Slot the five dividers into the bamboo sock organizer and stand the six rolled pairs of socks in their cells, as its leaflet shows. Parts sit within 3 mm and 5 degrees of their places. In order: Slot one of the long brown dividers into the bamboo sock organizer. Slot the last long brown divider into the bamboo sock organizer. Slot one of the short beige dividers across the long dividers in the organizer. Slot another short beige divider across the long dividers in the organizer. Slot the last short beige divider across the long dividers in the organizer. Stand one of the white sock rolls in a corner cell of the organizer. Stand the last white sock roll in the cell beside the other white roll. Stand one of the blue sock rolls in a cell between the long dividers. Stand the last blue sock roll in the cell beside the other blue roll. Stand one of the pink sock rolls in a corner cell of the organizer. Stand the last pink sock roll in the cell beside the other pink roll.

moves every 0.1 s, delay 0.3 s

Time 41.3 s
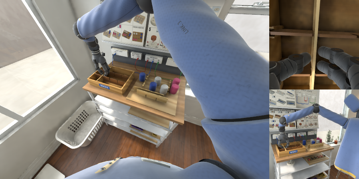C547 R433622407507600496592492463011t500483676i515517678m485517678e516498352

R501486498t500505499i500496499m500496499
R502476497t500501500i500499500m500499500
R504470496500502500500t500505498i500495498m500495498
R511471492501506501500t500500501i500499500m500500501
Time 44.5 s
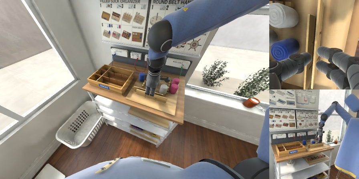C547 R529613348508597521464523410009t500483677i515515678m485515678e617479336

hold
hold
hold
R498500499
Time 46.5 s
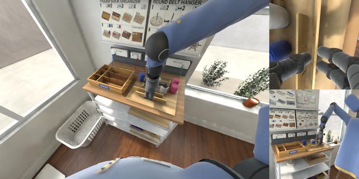C547 R528619346508597522463523410009t500483677i515515678m485515678e614484341

Re504504500
hold
hold
Rt500504500i500496500m500495500
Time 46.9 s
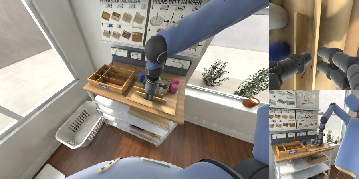C547 R529622346509597522463523410009t500483677i515515678m485515678e613485342

Rt500505500
Rt500505500i500495500m500494500
Rt500501500i500495500m500499500
Rt500505498i500497499m500496498
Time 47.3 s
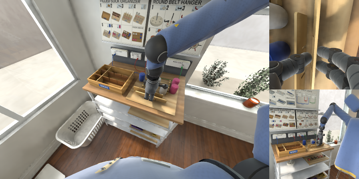C547 R529622346508597522463523410005t500486677i515513678m485513678e613485341

Rt500513494i500492496m500490495
Rt500520490i500487493m500485493
Rt500520490i500486493m500485493
Rt500520490m500484493
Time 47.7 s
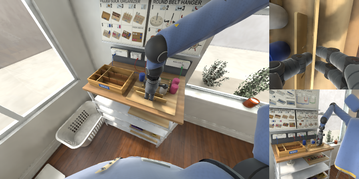C547 R529622346508597522463523410001t500487677i515511678m485511678e613485341

Ri500486494
R499498499
R499493499
R499487499
R499479498
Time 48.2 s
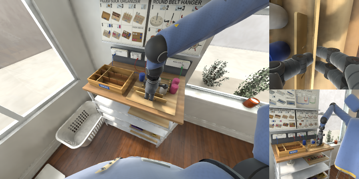C547 R529622346508597522463523410000t500488676i515510677m485510678e613485341

R499473499
R498468499
R496468501499499499500e508482482
R490472506499495499500e503486487
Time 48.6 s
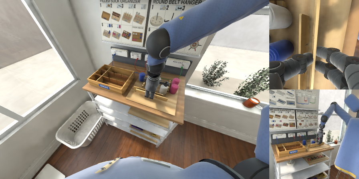C547 R529615346508597522463523410000t500488676i515510677m485510678e615482339

R482478512498490499500e498493496
R475485517497486499500e493498504
R471489521497483500500e489502507
R469493521497483500500e487504510
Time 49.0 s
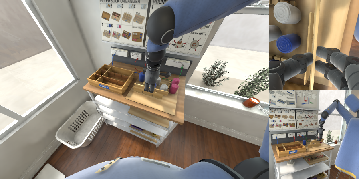C547 R526603348508597521468522408000t500488676i515510677m485510678e617474332

R469494521497482500500e484505511
R469496521497482500500e483505512
R469497521497483500500
R469498521497483500500
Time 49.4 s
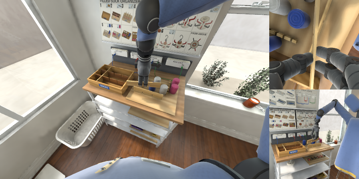C547 R513599357504598517493517402000t500488676i515510677m485510678e611473334

R469499522497482500500
R469499522497482500500
R469499522498482500500e475503510
R469499520498482499500e471501509
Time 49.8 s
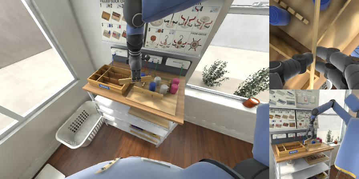C547 R500599367500599512519511403000t500488676i515510677m485510678e602475340

R469498520498483498500e468501509
R469499521499483498500e465501508
R469499521499483498500e464500507
R469499521499482498500
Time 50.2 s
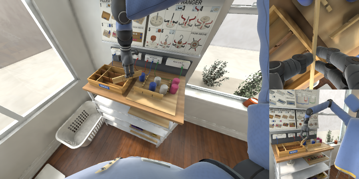C547 R486598376499600507545506411000t500488676i515510677m485510678e589475344

R469499521499482498500
R469500521498483497500
R468500521499483497500
R467501521499482498500
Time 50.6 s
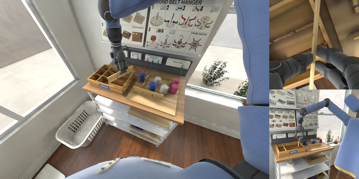C547 R473599386501600504568502426000t500488676i515510677m485510678e573475347

R469502521499482498500
R473503518499485498500e457504498
R477505515499487498500
R485506509500491499500
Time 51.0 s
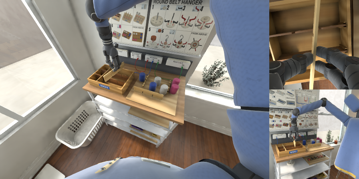C547 R462599394504600501583497444000t500488676i515510677m485510678e553476348

R491507505501495500500
hold
hold
hold
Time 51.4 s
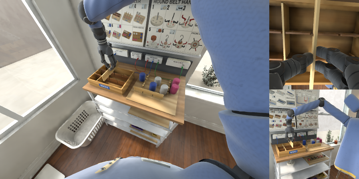C547 R452602402507600500592493463000t500488676i515510677m485510678e538477347

R499499499
R499500499
R500503499
R500506498
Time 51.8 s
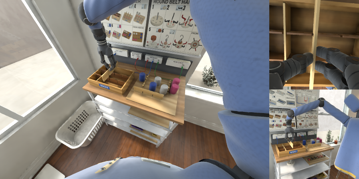C547 R451603402507600501593494463000t500488676i515510677m485510678e537478347

R500507498500500499500
R499506498
R498505496
R498503495
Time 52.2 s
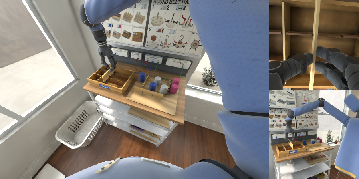C547 R451605402507600501593494463000t500488676i515510677m485510678e537479348

R499502497
R500502499499500501500
R500504499498500501500
R500506500497500501500
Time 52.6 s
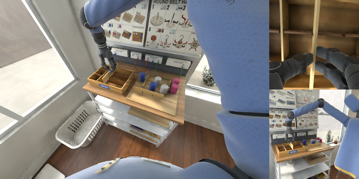C547 R451607401508600501593493463000t500488676i515510677m485510678e536480349

R499509500497500501500
R500513500
R500516500
R499516500500500500500
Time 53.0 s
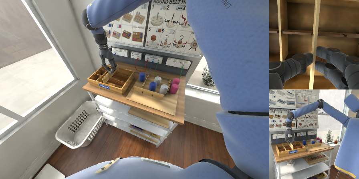C547 R451610401506600497593493463000t500488676i515510678m485510678e537482350

R499515499
R499514499
R500510499
R500506499
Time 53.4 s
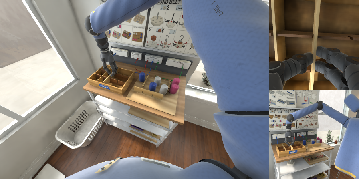C547 R451617401506600496593493463000t500488676i515510678m485510678e537487353

hold
R499500499
hold
hold
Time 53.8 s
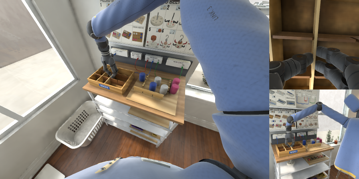C547 R452621401506600496593493463000t500489676i515510678m485510678e537490354

Rt500515493i500489495m500489495
R500501499t500505498i500496499m500496499
Rt500499500i500501500m500501500
Rt500498500i500502500m500502500
R499501499t500497500i500503500m500503500
Rt500496500i500504500m500504500
